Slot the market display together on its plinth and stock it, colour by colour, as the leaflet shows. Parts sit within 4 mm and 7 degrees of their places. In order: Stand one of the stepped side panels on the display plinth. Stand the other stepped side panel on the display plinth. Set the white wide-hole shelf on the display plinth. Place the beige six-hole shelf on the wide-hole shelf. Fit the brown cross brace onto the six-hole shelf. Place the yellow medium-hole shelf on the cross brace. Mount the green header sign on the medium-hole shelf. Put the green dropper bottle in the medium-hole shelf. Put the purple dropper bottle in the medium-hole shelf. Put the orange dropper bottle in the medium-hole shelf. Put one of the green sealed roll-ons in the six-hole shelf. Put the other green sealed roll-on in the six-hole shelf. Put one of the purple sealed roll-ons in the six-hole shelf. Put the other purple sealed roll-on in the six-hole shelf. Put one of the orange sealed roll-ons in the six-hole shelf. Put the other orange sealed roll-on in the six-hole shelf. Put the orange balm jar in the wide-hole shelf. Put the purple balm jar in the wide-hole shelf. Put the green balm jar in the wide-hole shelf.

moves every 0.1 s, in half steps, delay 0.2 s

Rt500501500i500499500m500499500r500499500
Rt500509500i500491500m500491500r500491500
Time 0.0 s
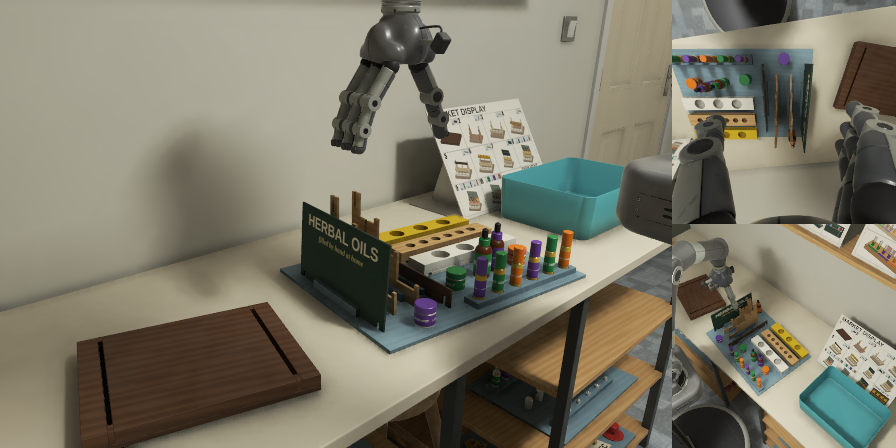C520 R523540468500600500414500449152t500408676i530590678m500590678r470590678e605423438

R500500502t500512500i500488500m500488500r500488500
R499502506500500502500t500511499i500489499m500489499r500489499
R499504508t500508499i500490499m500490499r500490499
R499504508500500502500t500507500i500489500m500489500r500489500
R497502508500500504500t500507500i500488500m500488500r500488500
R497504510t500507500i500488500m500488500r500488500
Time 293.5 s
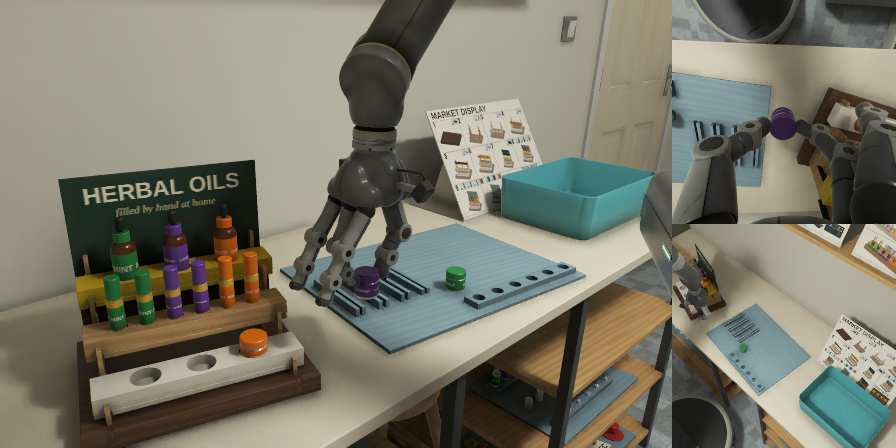C520 R511583430497600498423496437031t500471676i530601674m500525678r470600674e569434418

R417490439498496500500
R415492441500494502500
R415494441500494502500
R413498443500496502500
R412504447500496500500
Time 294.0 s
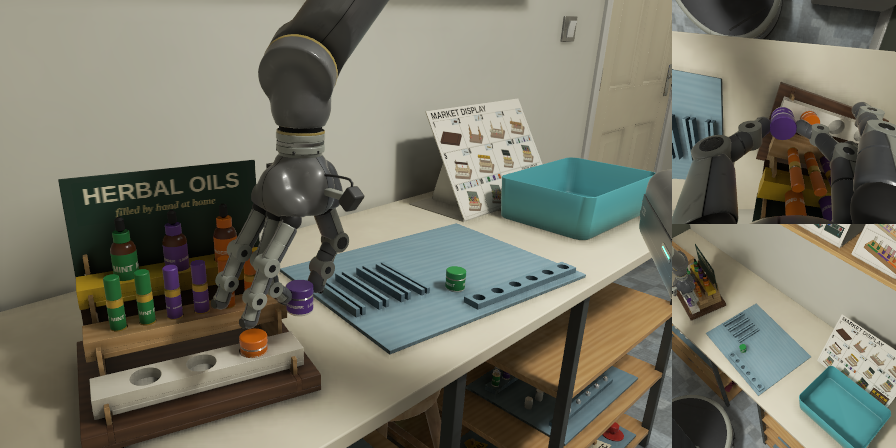C520 R485581411497600497426496433031t500471676i530597676m500525678r470600674e556438412

R411514455500494500500
R414526467500494502500
R430536485500494502500
R452540503
R475534513500498502500
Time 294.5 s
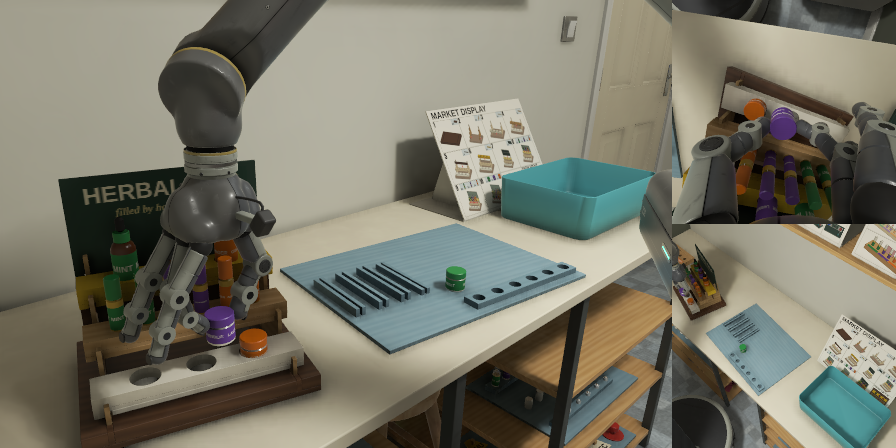C520 R463584399498600497428496430031t500471676i530597676m500525678r470600674e540450407

R491522511
R498510504
R500502502
hold
hold
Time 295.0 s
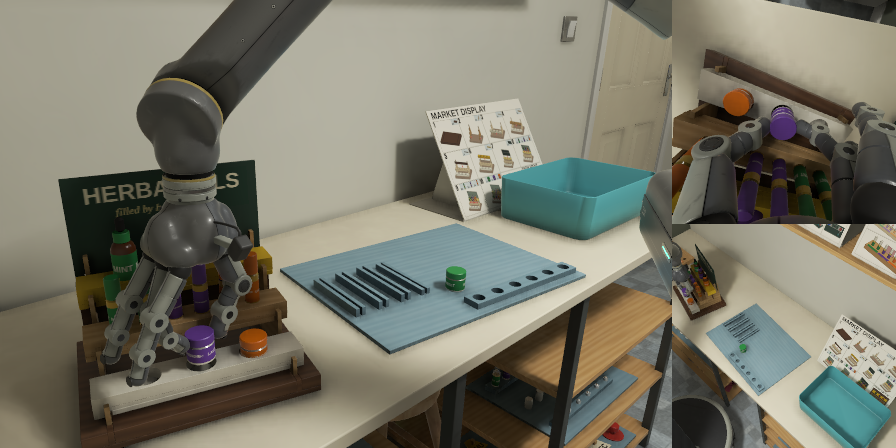C520 R456591400498600497430496429031t500471676i530597676m500525678r470600674e533459407

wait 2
R500500500
R498502500
R498506500
R500508500
R500510500
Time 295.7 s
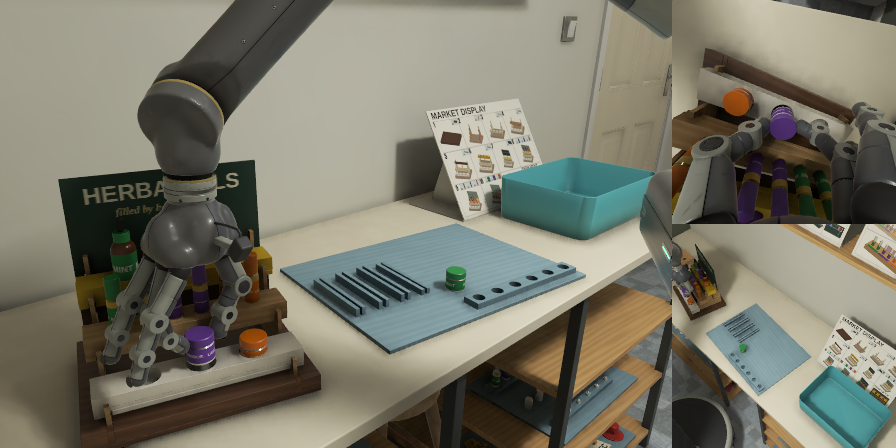C520 R456592400497600497430496429031t500471676i530597676m500525678r470600674e533459407

R500510502
R500510502
R500510500
R502510500
R502508500
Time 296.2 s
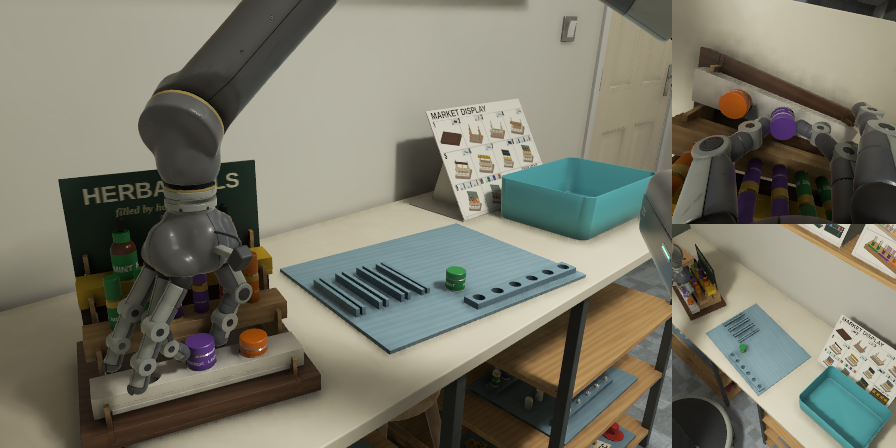C520 R456595401497600497430496429031t500471676i530597676m500525678r470600674e532460408

R500508500
R500506500
R500506500
hold
hold
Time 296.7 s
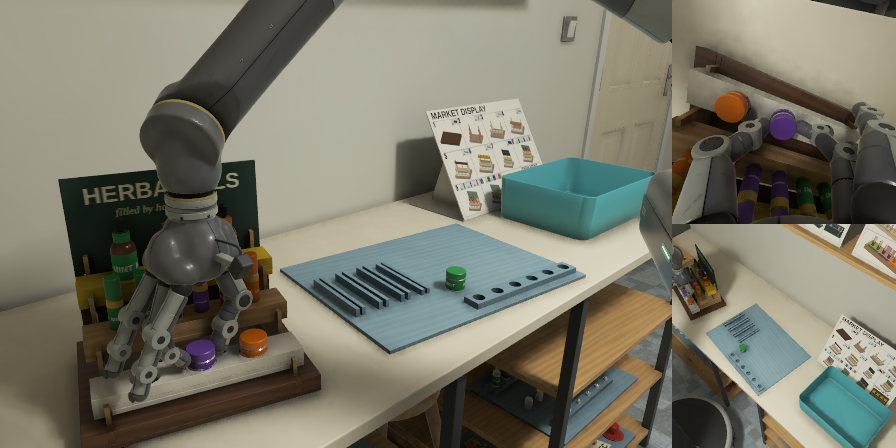C520 R456597400497600497430496429031t500471676i530597676m500525678r470600674e531462408

R500500500t500510497i500499500m500487496
Rt500503499m500495499
R500498500t500499500i500501500m500501500
R500496500t500498500i500501500m500502500
R500484500t500497500m500503500
R502470498t500496500m500503500
R511454493t500494500i500513492m500506500r500512493
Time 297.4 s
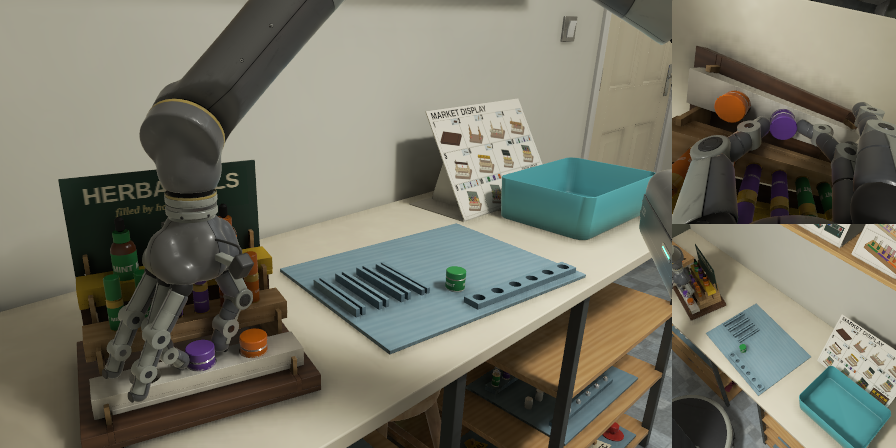C520 R456596400497600497430496429035t500469676i530598676m500528678r470600674e531462408

R523446489t500497500i500520487r500514491
R547446503i500520487r500513491
R569452521i500515489r500506495
R581466541i500509493r500514488
R586480555i500506495
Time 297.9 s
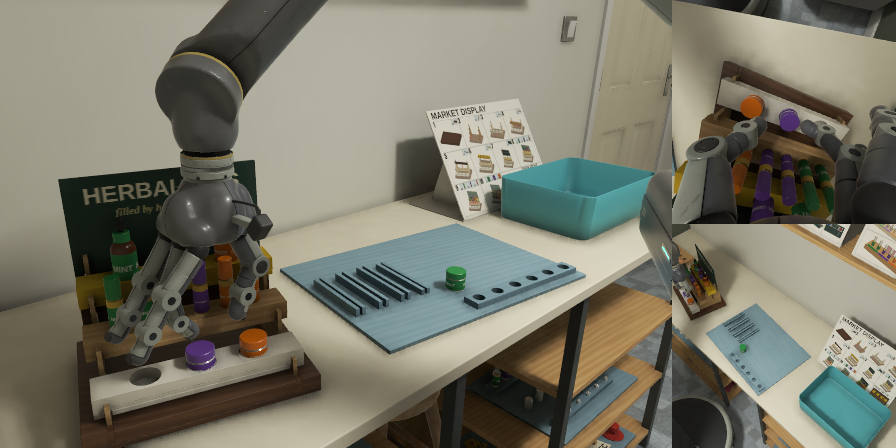C520 R463584400497600498430496429046t500464676i530616664m500533678r470610669e539451407

R586490565
R582494570498500500500i500502498
R580500572r500509492
R580502572i500501499r500508493
R578504572r500505496e550486533
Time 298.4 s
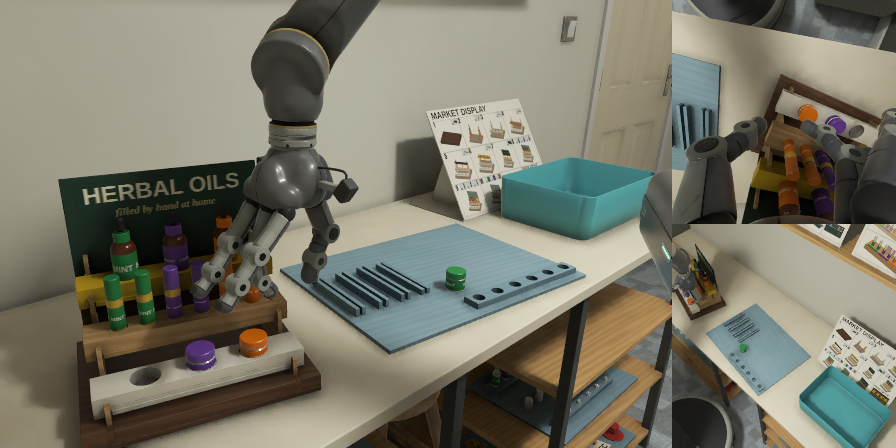C520 R486579417496600497430495429046t500464676i530624658m500534678r470619662e556439413

R578504574r500502498e550488531
R580504574e549490527
R578502572e549490525
R578502572e549492525
R578504572500502500500
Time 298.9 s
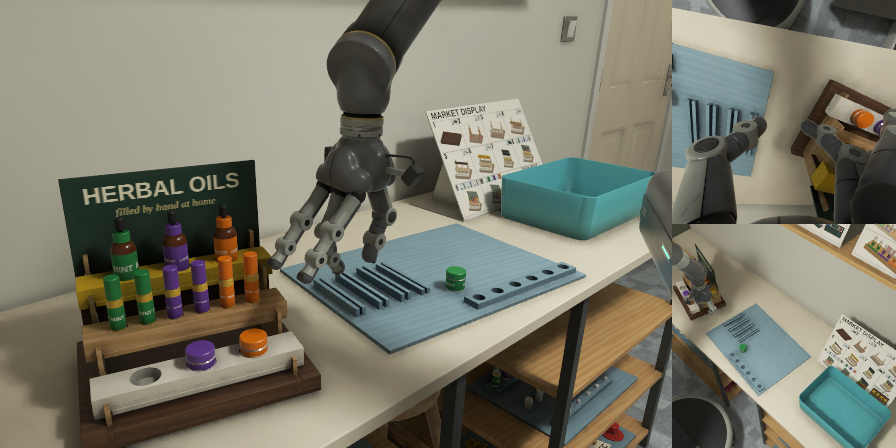C520 R508580437496600497430495429046t500464676i530625657m500534678r470625657e570435422

R578504572
R580504572
R580506574
R578510574
R576516572
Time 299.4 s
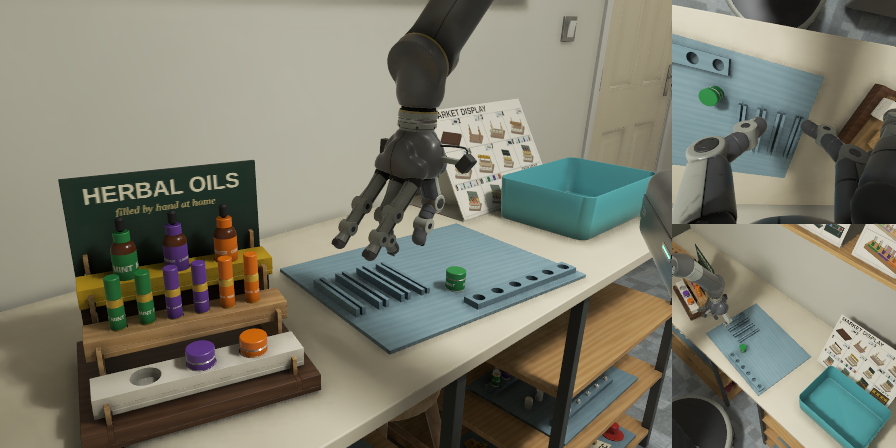C520 R530581457495600496430494429046t500464676i530625657m500534678r470625657e584434429

R576524570
R571538565
R563550558
R543554540
R522550522
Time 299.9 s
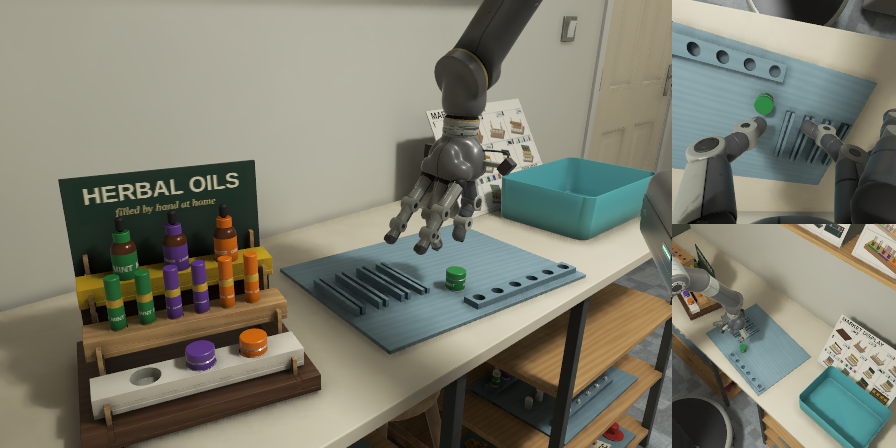C520 R551588477495600496430494429046t500464676i530625657m500534678r470625657e595438438

R509534507502502502500
R502518500
R502508500
hold
hold
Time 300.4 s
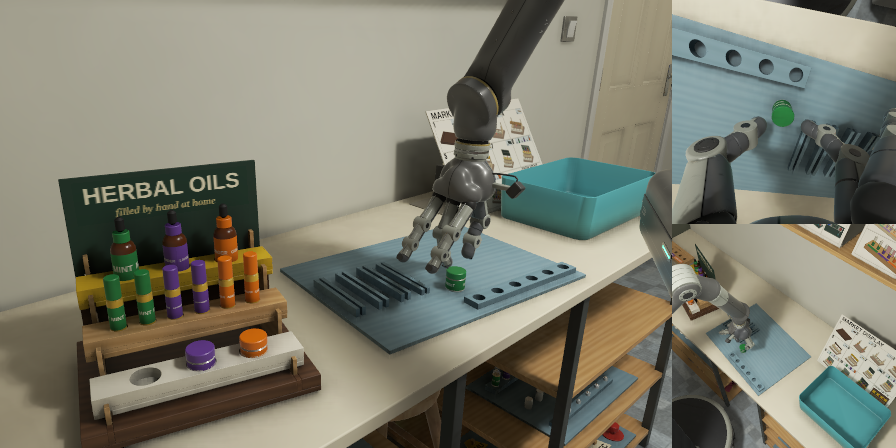C520 R555598481494600496429494430046t500464676i530625657m500534678r470625657e597445447

hold
R500512498
R500524498
R500530500
R500530500
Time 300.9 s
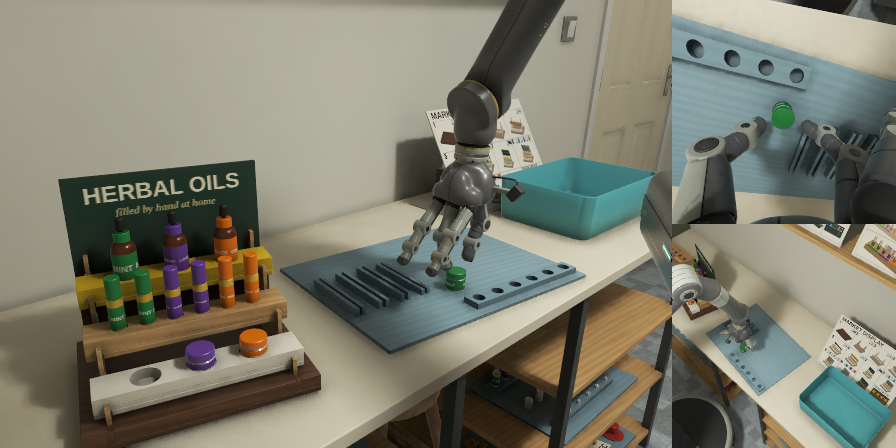C520 R556600481495600497429494430046t500464676i530625657m500534678r470625657e596446447

R500522500
R500512500
hold
hold
R500500500
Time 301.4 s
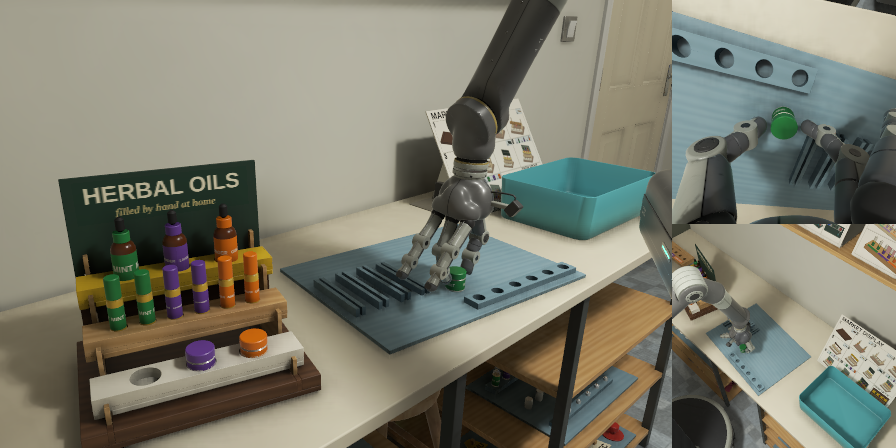C520 R556606481495600497429494430046t500464676i530625657m500534678r470625657e594450451

hold
Rt500504500m500495500
Rt500505500m500494500
Rt500505500
Rt500505500m500494500
Rt500505500m500494500
Rt500505500m500494500
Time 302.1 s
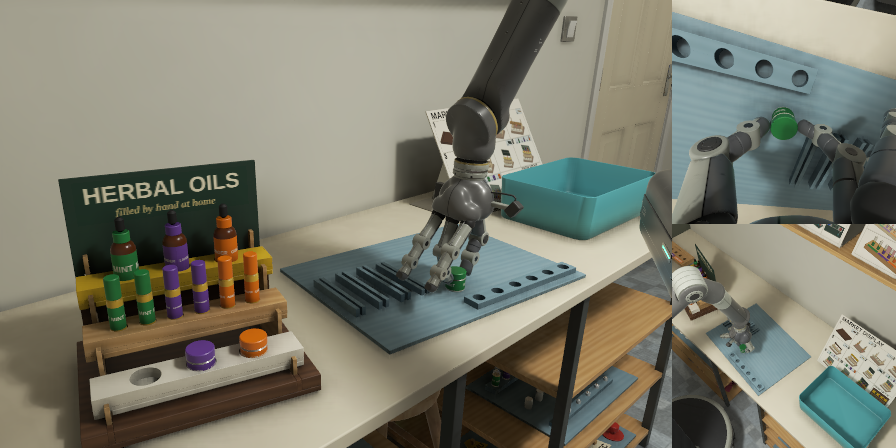C520 R556606481495600497429494430036t500469676i530625657m500528678r470625657e594451451

Rt500502499i500499501m500495498r500499501
Rt500506498i500495505m500489496r500495505
Rt500510496i500493506m500482493r500493506
Rt500512496i500493506r500493506
R500496500t500512496i500492506m500482494r500492506
R500484500i500492506r500492506
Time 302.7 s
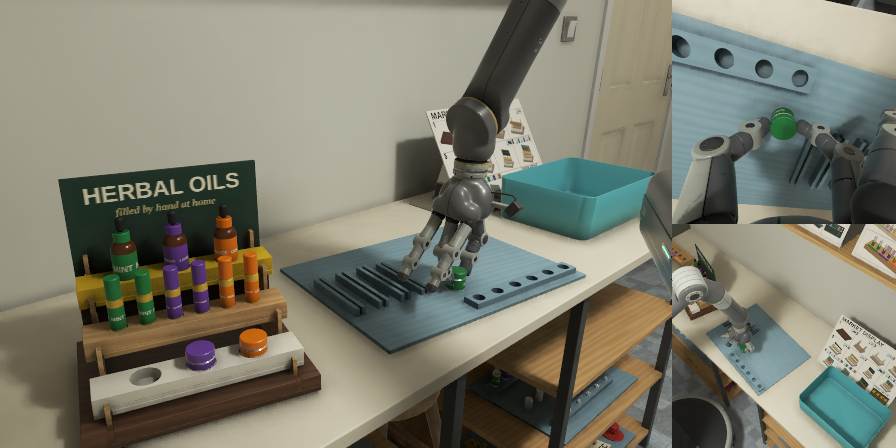C520 R556606481495600497429494430032t500470676i530623659m500526678r470623659e594451451

R498466498i500492506r500492506
R493442491i500492505r500492505
R484422484i500492505r500492505
R466418469
R451424455500500498500i500493504r500493504
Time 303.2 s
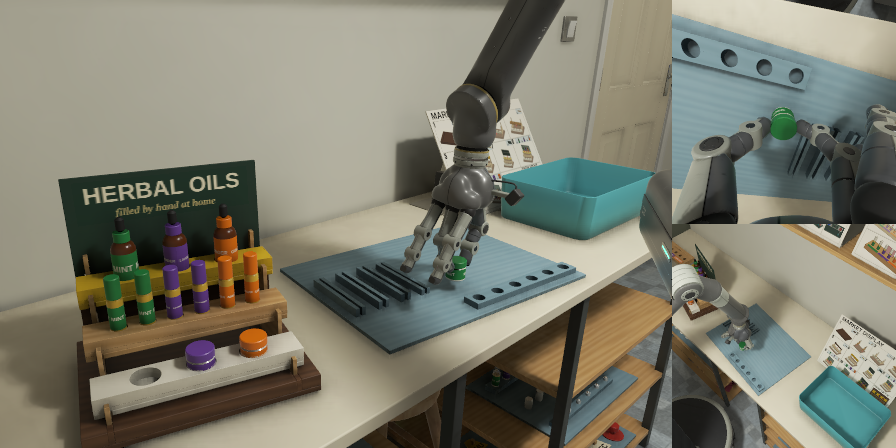C520 R555599480494600497429494430031t500471675i530610669m500525678r470610669e596445446

R438438444
R429454437
R426468432i500496502r500496502
R422476430
R422484428
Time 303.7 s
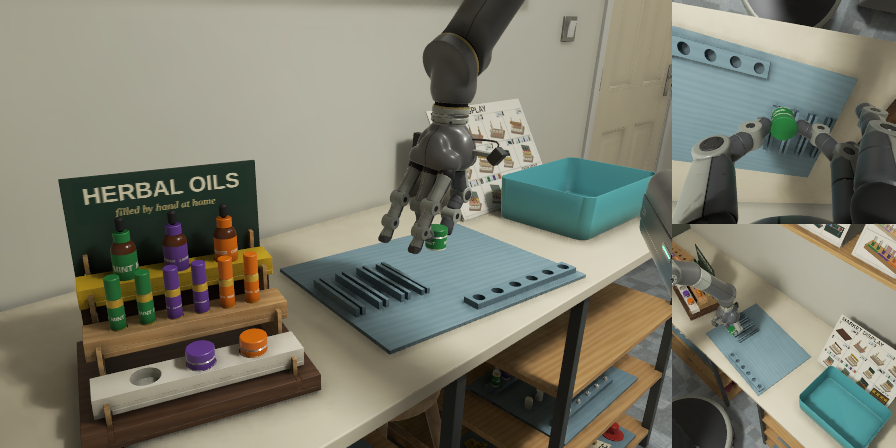C520 R543581469495600498429495429031t500471675i530601674m500525678r470601674e592433431

R422490428i500498501r500498501
R422494428
R422494428
R420492428
R422492428
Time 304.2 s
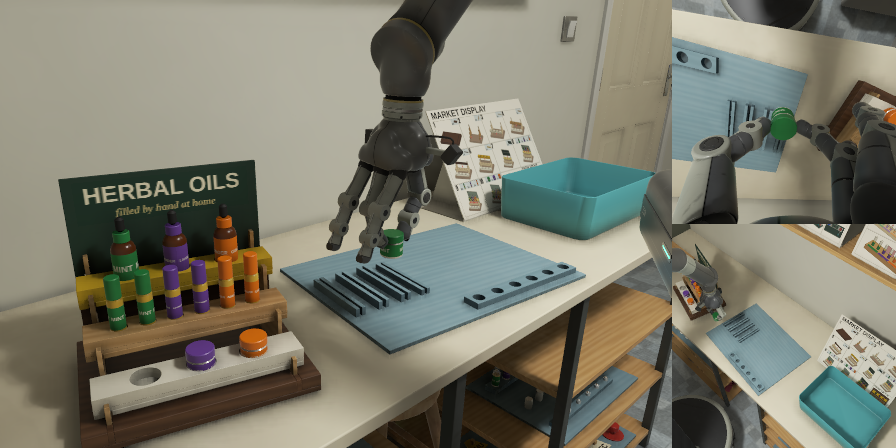C520 R522576449496600497429495430031t500471675i530598675m500525678r470598675e580431423

R422494428
R422494428
R420492428
R420492430
R422494430
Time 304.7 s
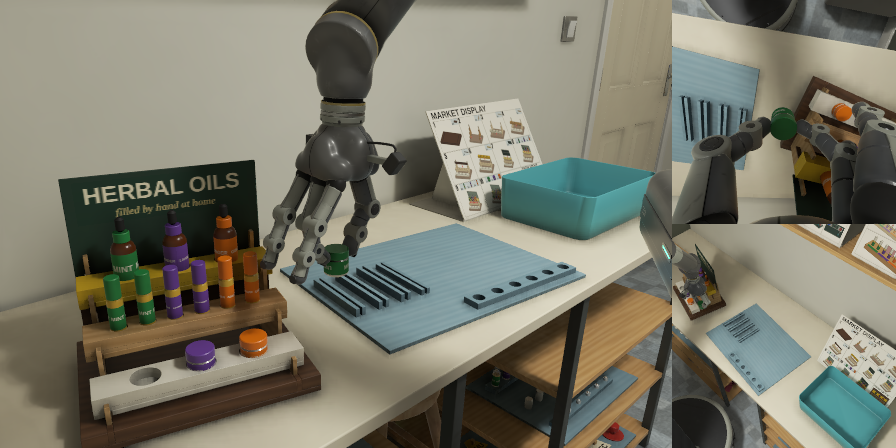C520 R498574427496600497429495430031t500471675i530597676m500525678r470597676e567434416

R422494428498498500500
R422494428
R420494430
R418500432
R416506435e441542478
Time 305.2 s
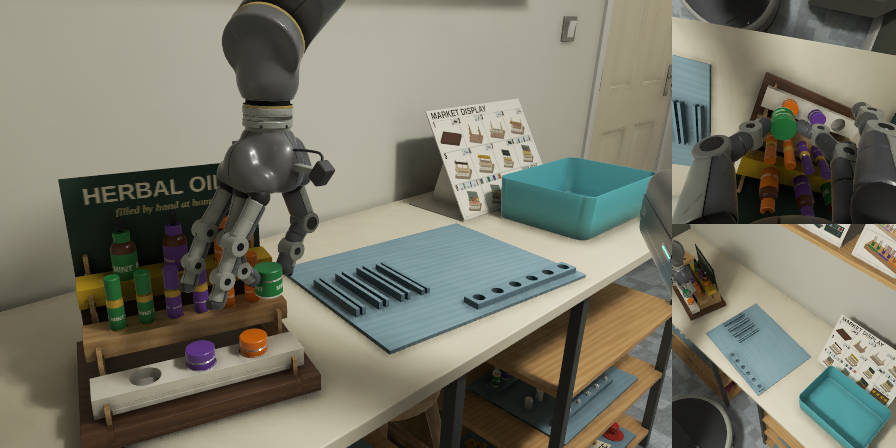C520 R476572407496600497430495429031t500471675i530597676m500525678r470597676e553439410

R415518443e438554481
R414530453e433562479
R419548475e436570485
R429562498500500502500e441576494
R452562517e458566505
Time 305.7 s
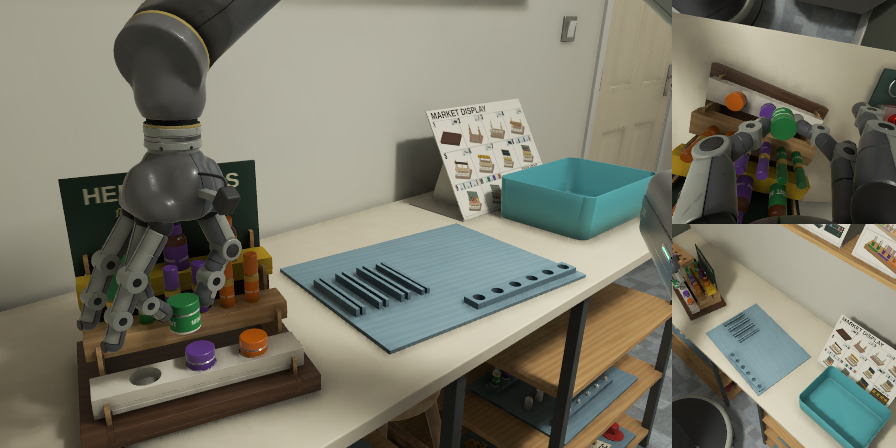C520 R452576390497600497430495429031t500471675i530597676m500525678r470597676e536453403

R472550523500500502500e475548509
R488532517
R497516510
hold
R502500502
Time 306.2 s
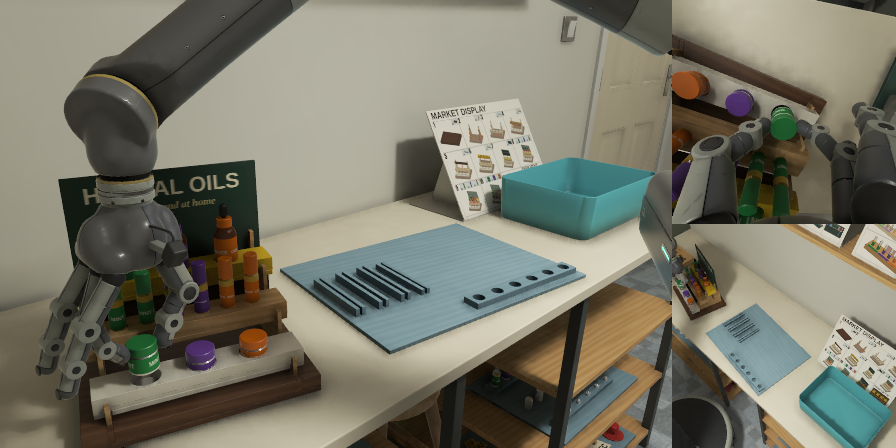C520 R440590392497600497430496429031t500471675i530597676m500525678r470597676e525469403

hold
hold
R500500502
R500502500
R500506500
R500510500
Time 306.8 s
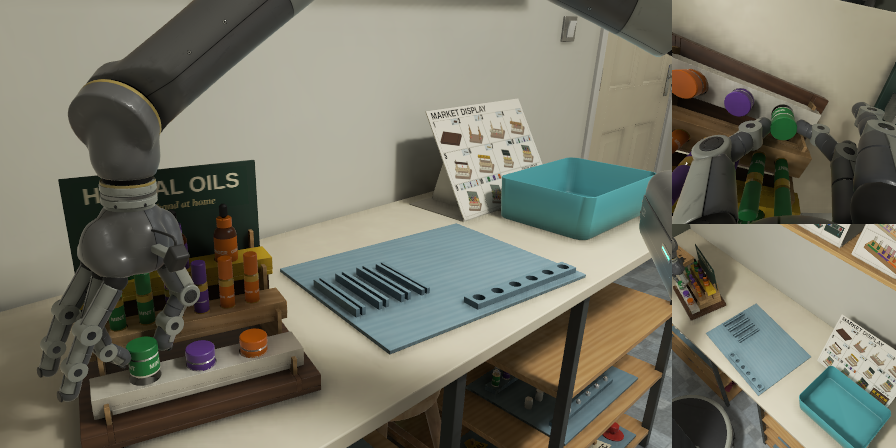C520 R440591393496600497430495429031t500471675i530597676m500525678r470597676e526469403

R500510500
R500510500
R500510500
R500512500
R500510500
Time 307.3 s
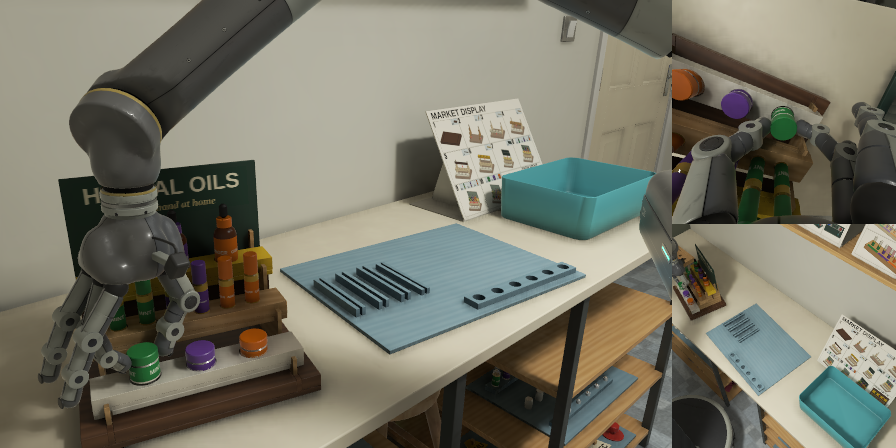C520 R440594393496600497430495429031t500471675i530597676m500525678r470597676e525470403

R500508500
R500506500
R500508500
R500506500
hold
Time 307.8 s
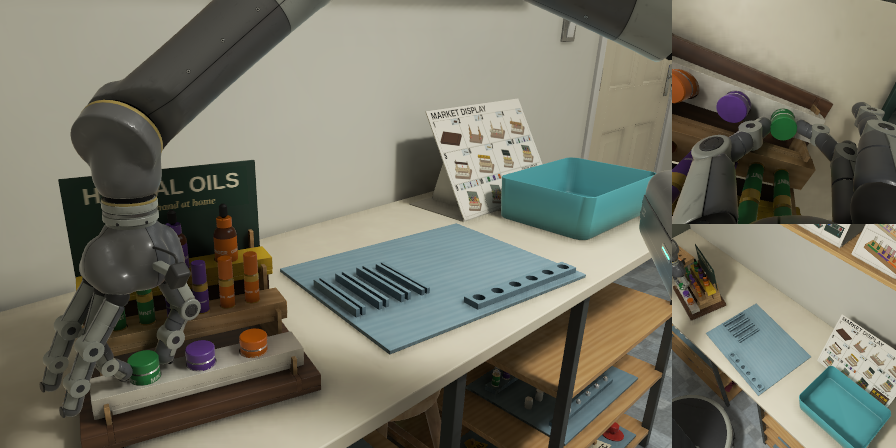C520 R440596393497600497430495429031t500471675i530597676m500525678r470597676e524472403

R502502500
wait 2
R500500500t500508498m500488497r500499500
Rt500502500m500497500r500499500
R500498500t500499500m500501500r500501500
R500496500t500497500m500502500r500501500
R500486500t500496499m500503499
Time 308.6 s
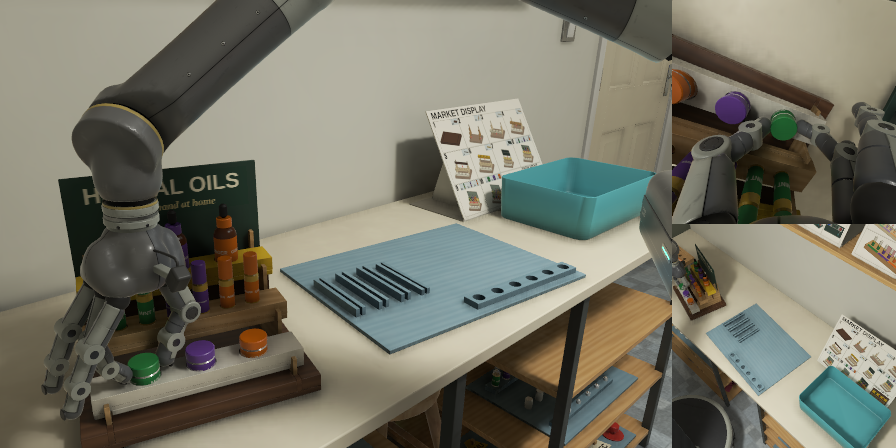C520 R440597393496600497430495429032t500471676i530597676m500526678r470596676e524472404

R502474498t500495500i500503498m500506500r500503498
R505458491t500495500i500515491r500514492
R510448481t500497500i500520487m500504500r500520487
R518438462i500516490r500520486
R524432445i500514490
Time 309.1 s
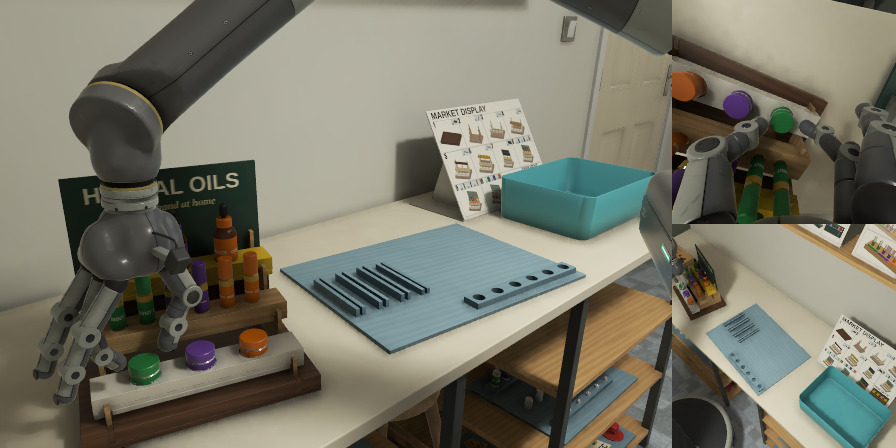C520 R441590392496600497430495429044t500465676i530605672m500532678r470605672e526469403

R529434434i500510492r500509493
R531444432r500505496
R528458443r500503497
R521470455i500502498r500501499
R513482472r500503497
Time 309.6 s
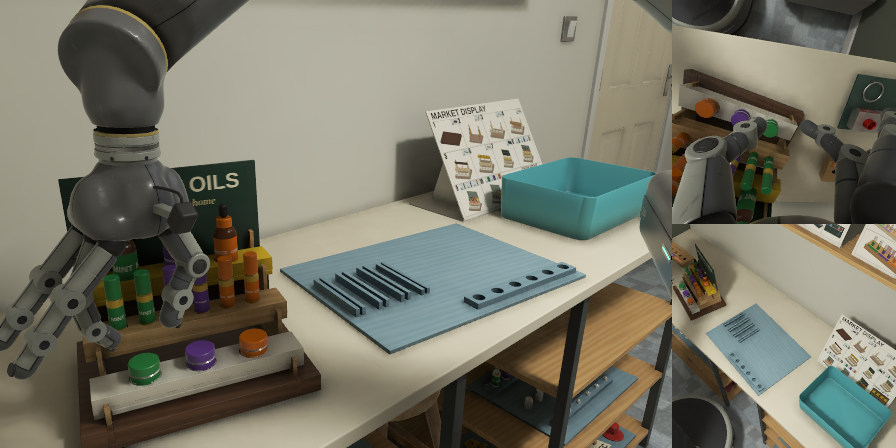C520 R448573376496600497430495429045t500465675i530623658m500533678r470624658e533454396

R506492485r500503497
Rr500504496
Rr500504496
R500500500r500503497
hold
hold
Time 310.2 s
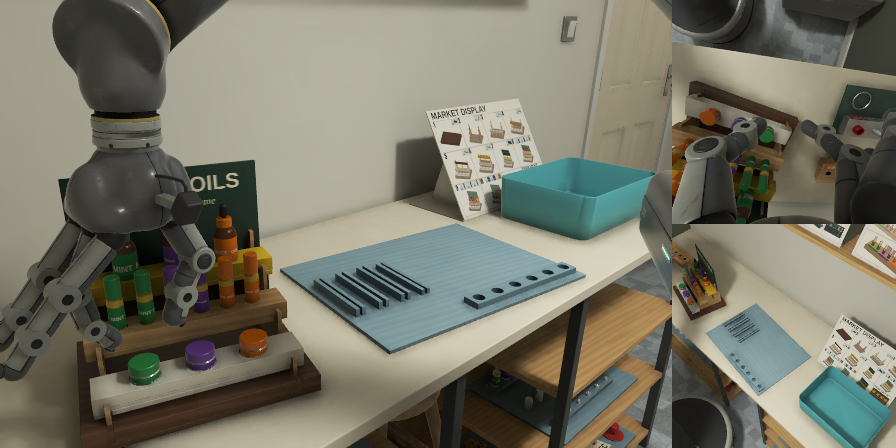C520 R451570370496600497430495429045t500465675i530624657m500533678r470621660e536450393

Rr500503497
hold
Rr500503497
Rr500503497
Rr500503497
Rr500503497
Rr500503497
hold
Rr500505496
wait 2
Rr500505496
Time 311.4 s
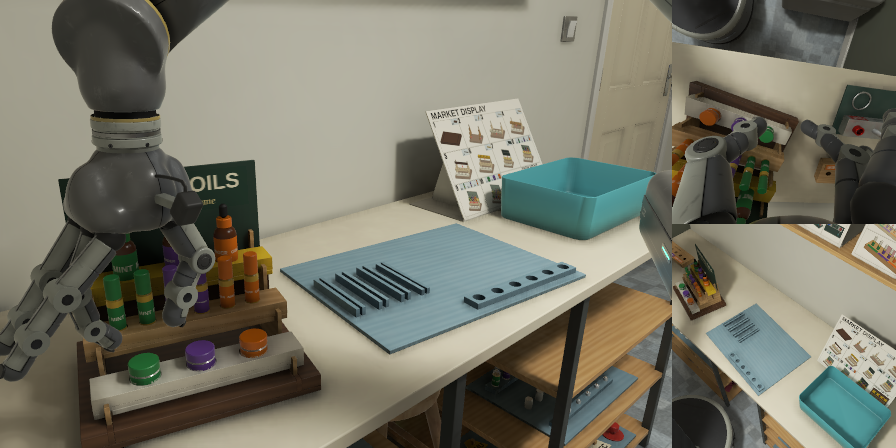C520 R451570370496600497430495429045t500465675i530624657m500533678r470616665e536450393

Rr500504496
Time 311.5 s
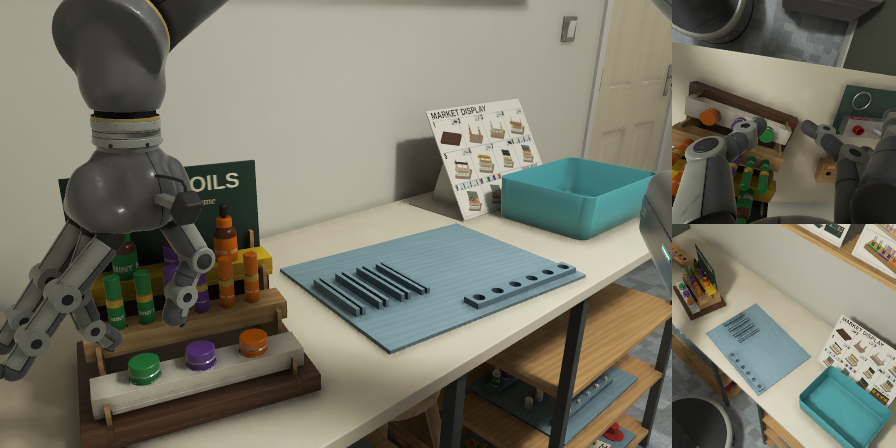C520 R451570370496600497430495429045t500465675i530624657m500533678r470617664e536450393

hold
Rr500504496
Rr500503497
hold
hold
Rr500503497
hold
Rr500503497
Rr500503497
Rr500503497
Rr500506494
done
